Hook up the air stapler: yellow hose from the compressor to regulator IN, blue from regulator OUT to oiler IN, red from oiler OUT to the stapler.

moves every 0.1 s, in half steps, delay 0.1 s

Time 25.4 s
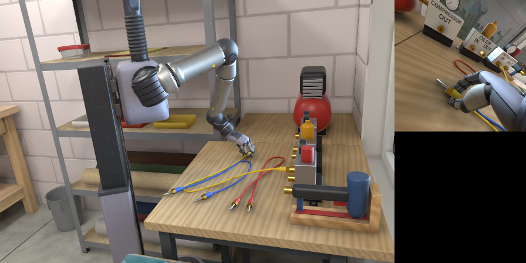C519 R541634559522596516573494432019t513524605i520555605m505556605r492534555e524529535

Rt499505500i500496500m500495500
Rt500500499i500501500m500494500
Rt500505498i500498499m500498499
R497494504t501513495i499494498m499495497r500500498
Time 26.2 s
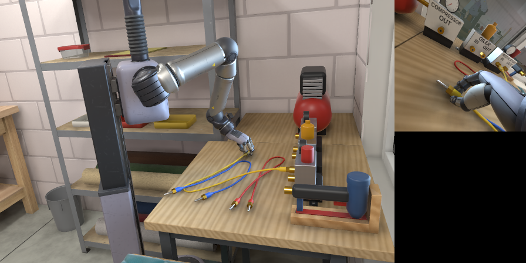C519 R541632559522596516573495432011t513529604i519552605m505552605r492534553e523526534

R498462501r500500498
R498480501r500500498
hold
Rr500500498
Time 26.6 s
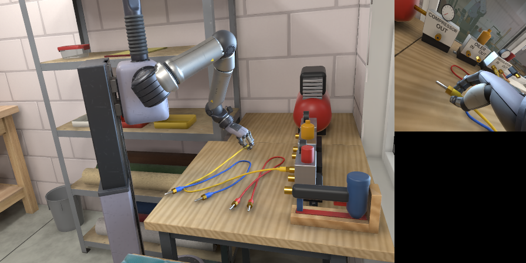C519 R541626559522596516573495432011t513529604i520552605m506552605r492534551e522522532

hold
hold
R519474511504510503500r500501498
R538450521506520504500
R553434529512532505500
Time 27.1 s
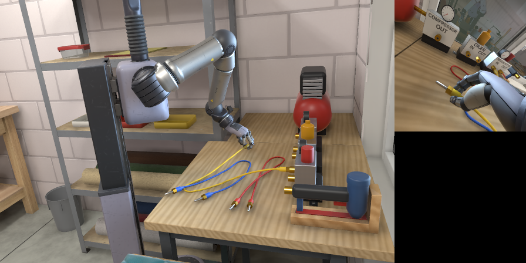C519 R541625559522596516572495431011t513529604i520552605m506552605r492534548e522521532

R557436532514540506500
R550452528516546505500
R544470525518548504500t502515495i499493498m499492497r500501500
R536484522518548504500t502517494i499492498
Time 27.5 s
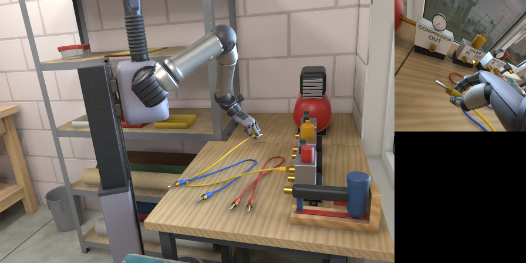C519 R550616564523596518558502419011t513529604i520552605m506552605r492535547e522518527

R532492519518548504500t502519493i499491497m499490496
R530496518519550502500
R529498517519550502500t502516494i499492497m499491496
R529500517518550500500t501512496i499494498m499493497
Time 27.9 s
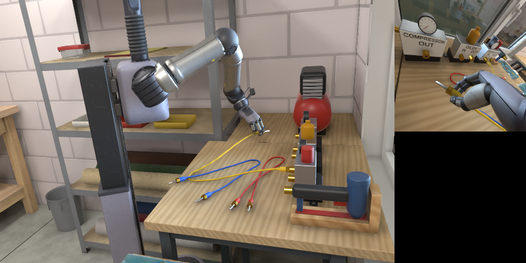C519 R555614567526594521536511407010t513529604i520552605m505552605r492536547e524521527

R529502517520550499500
R529502517519550497500
R529504517518550495500t502513496
R528504519517548494500
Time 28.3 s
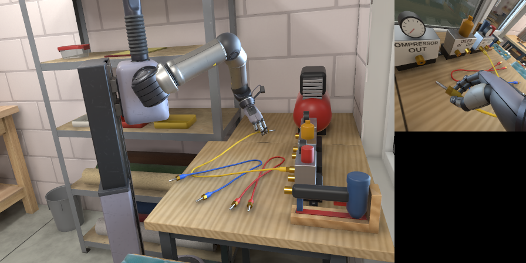C519 R560615569532592523510520403011t512529604i520552605m505552605r492536547e525525527

R528504519517548494500
R528506519517548494500
R531510516516548492500
R537522510514542493500
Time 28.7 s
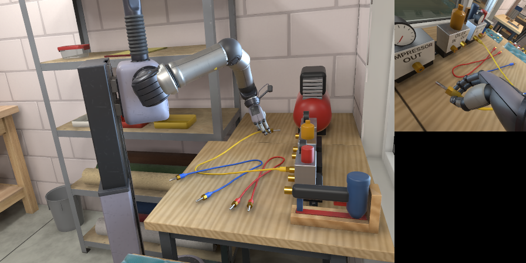C519 R565615572540589521486529405011t512529604i520552605m505552605r492536547e526529529

R543534505510534493500
R547536496
R547528491
R533516490502504499500
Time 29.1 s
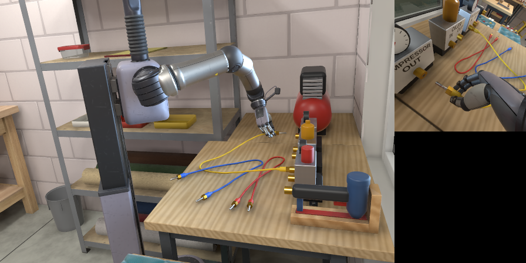C519 R572620573547586518469535412011t512529604i520552605m505552605r492536547e527536532

hold
hold
hold
R500498500
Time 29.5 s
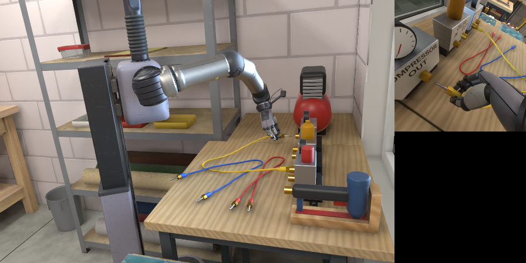C519 R576622572548586518467536413011t512529604i520552605m505552605r492536547e528539532

hold
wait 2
R503498501500504500500
R510498502500508500500
R515498499
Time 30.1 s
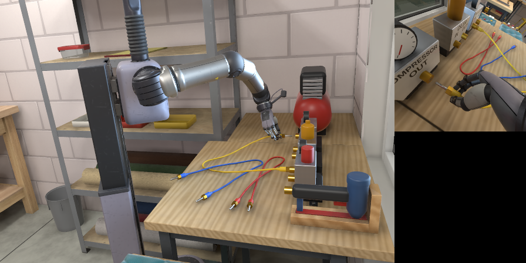C519 R576622572548586517467536413011t512529604i520552605m505552605r492536547e528539532

R519498497
R520498494
R520498494
R513498495
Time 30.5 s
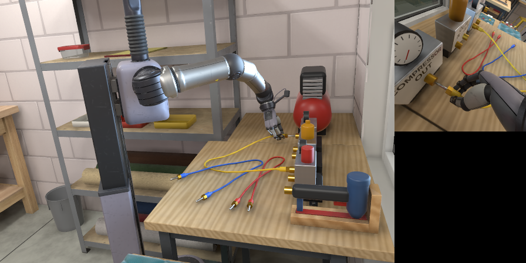C519 R580622571548586516464536414011t512529604i520552605m505552605r492536547e528542533

hold
hold
hold
hold
R510498497t503519493i498490497m500489495
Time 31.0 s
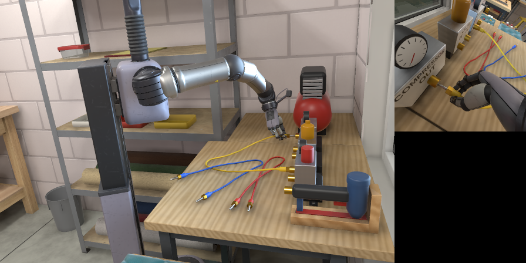C519 R581622571548586516464536414011t512529604i520552605m505552605r492536547e528542533

R519498493t503522491i498489496m500488494
R527498491t503523490i498488496m500487494
R530498489
R537498488t505526488i498487495m499486493
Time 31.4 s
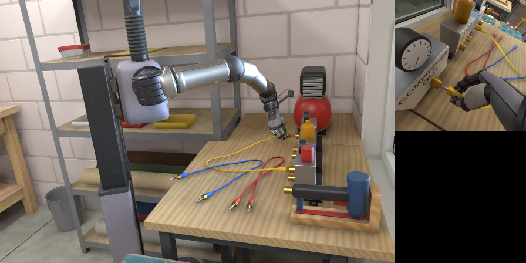C519 R583622570548586516464536414010t511529604i519551605m506552605r492536547e528544533

R539500489t506529486i498485494m499484492
R543498487t507531483i498483493m499482490
R549498486
R541500488t507532483m499484492
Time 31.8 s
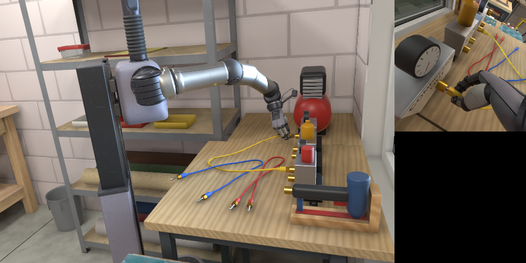C519 R586622569548586516464536414009t510530604i518552605m505552605r492536547e527546534

hold
R518500495
R508500498
R500500500
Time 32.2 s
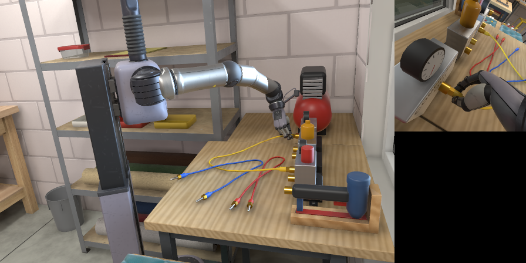C519 R587622568547587516464536414009t509530604i518552605m508553605r492536547e527548534

R495500503
R495500503
hold
hold
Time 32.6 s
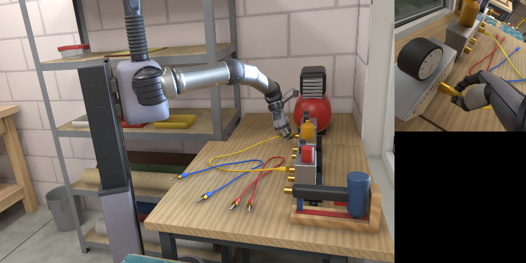C519 R587622568548586516464536414010t510530604i518552605m509552605r492536547e528546534

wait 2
Rt503517493i500492497m497491496
Rt499500500i500499500m500499500
Rt500499500i500501500m501501500
Rt500498500i499502500m501502500
Rt500497500i499504500m501503499
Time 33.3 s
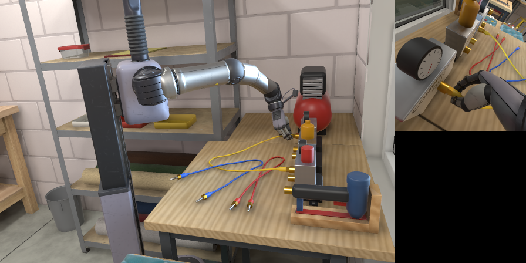C519 R587622568548586516464536414013t511528604i519553605m509554606r492536547e528546533

Rt501492500i499507500m500505499r500499502
Ri500505500m499504499r500499504
Ri501502500m499502500r500499504
Rt501498500m498500500r500499505
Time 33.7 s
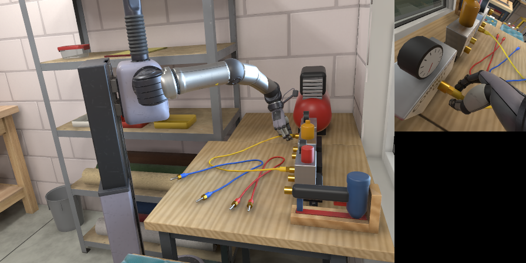C519 R587622569548586516464536414025t511522604i519558605m508559605r492535549e528546534

Rm498499500r500499504
R491482500m498499500r500499503
R481454503500502500500
R460438487498512501500r500500501
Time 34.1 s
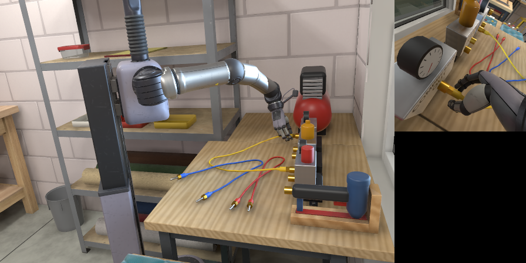C519 R587622569548586516464536414026t512520604i520559605m506559605r492534554e528546533

R434440455496528505500
R413458419493544508500e506420436
R401476391492558511500
R394490377490566512500
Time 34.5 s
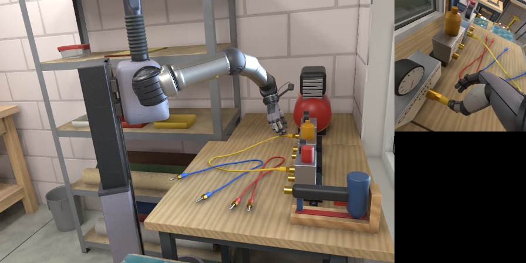C519 R579613564548587510455534418026t512520604i520558605m506559605r492534555e528535527

R390498370491572514500
R386500370490574516500
R382502371493576517500
R381502372494576519500
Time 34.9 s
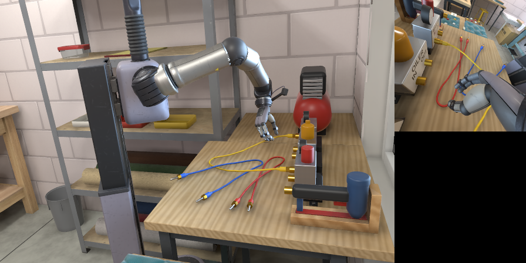C519 R561612542542590488424527440026t512520604i520558605m506559605r492534555e529525510

R378502376496578518500
R377500379497580520500
R376500381499584521500
R377500383502586521500
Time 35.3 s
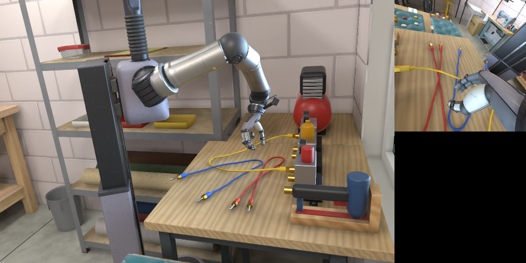C519 R545613525528593474407520470026t512520604i520558605m506559605r492534555e527523496

R380500389504586521500
R382500392506586520500
R386500397507586519500
R393502406508582516500
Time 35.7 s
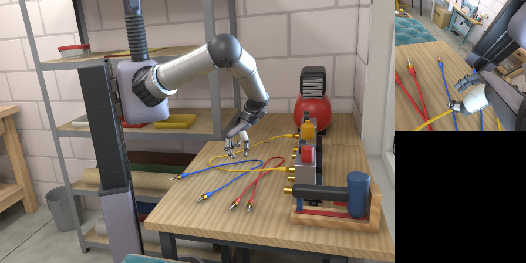C519 R526613507505595469401510514026t512520604i520558605m506559605r492534555e518522474

R406504418510576515500
R417508430511568512500e369546385
R431528445512560510500e395536421
R445550459511554508500e433520458
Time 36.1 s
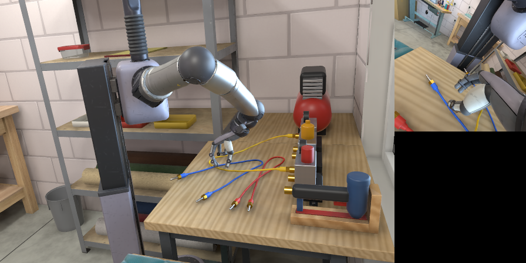C519 R511613493486596475415501553026t512520604i520558605m506559605r492534555e498528452

R462552474508540507500
hold
hold
hold
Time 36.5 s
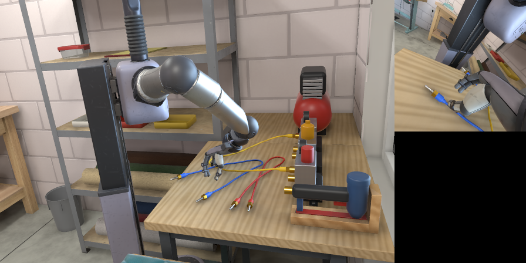C519 R504620488478596485430495571026t512520604i520558605m506559605r492534555e490530446

hold
R500500500
R500502500
R493520495
R484542490499500498500
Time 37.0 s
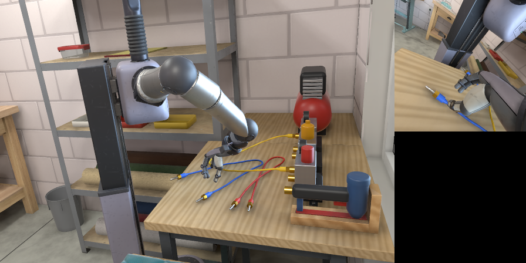C519 R503621488477596485431495572026t512520604i520558605m506559605r492534555e490531446

R478558489
R480562488
R485556492
R490550494
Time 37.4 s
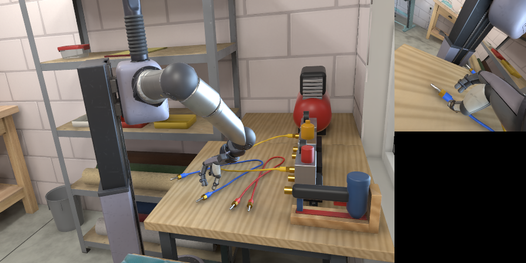C519 R501628486478596485431495573026t512520604i520558605m506559605r492534555e490535445

R495536498
hold
hold
hold
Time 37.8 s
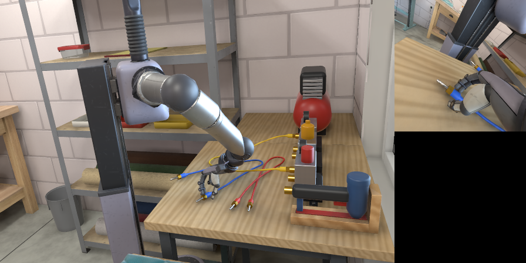C519 R499634485478596485431495573026t512520604i520558605m506558605r492534555e489541444

hold
hold
Rt500504500i500496500m500496500
hold
Ri500496500m500495500
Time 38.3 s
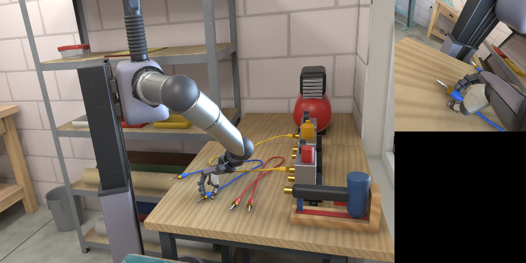C519 R499634485478596485431495573024t512521604i520556605m506557605r492534555e489541444

Rt500504500i500496500m499496500
Rt500504500i500496500m499496500
R502500499i500496500m500496500
Rt500504500i500495500m500496500
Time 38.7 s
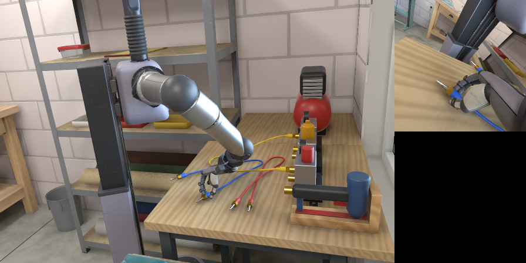C519 R499634485478596485431495573015t513525604i520552605m505554605r492534555e489541444

Rt500499500i500501500m500496500
R502496499t500502499i500499499m499500500
R500484500t501510497i499495498m499497498r500500499
R500468500t502517494i499491497m500494497r500500497
